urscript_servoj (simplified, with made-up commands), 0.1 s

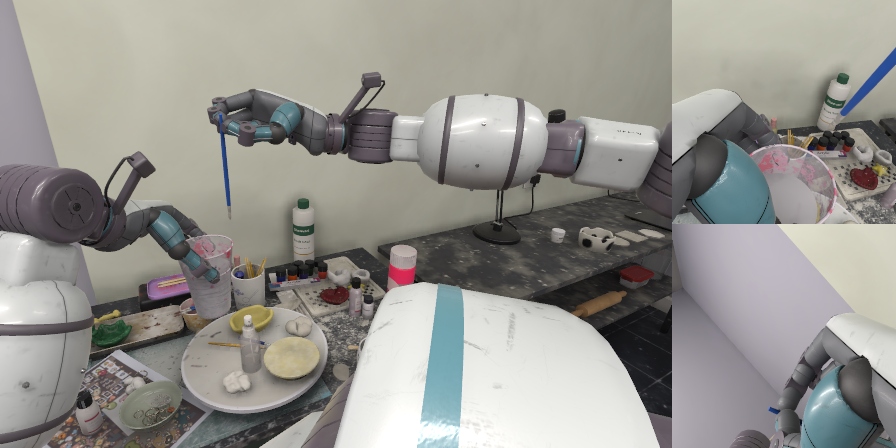R joints 138 -10 -90 81 21 33 157, 410 526 471, -92 36 -12, 32 91 27, 0, tips 24 46 133, 28 64 136, 9 55 81. L joints 15 44 76 133 79 -97 53, 416 581 254, 43 -48 -77, -75 -67 0, 72, tips 21 -8 153, 30 -101 155, 6 -100 155. Torso joints 292. Camera -33 212 551, 88 28 -39, 31 -95 2
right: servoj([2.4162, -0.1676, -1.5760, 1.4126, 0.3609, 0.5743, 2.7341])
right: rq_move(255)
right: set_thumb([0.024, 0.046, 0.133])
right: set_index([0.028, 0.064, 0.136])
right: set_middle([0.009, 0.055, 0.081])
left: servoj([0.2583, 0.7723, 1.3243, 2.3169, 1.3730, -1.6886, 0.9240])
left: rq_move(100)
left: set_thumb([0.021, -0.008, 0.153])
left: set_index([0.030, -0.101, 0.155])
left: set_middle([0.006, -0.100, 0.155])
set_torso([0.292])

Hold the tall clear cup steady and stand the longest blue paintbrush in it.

right: servoj([2.3852, -0.1866, -1.5611, 1.4604, 0.4913, 0.5130, 2.6630])
right: set_thumb([0.025, 0.048, 0.133])
right: set_index([0.028, 0.061, 0.134])
left: servoj([0.2574, 0.7764, 1.3283, 2.3175, 1.3764, -1.6900, 0.9279])
left: rq_move(132)
left: set_thumb([0.022, -0.017, 0.154])
left: set_index([0.029, -0.096, 0.154])
left: set_middle([0.006, -0.097, 0.154])
set_torso([0.290])
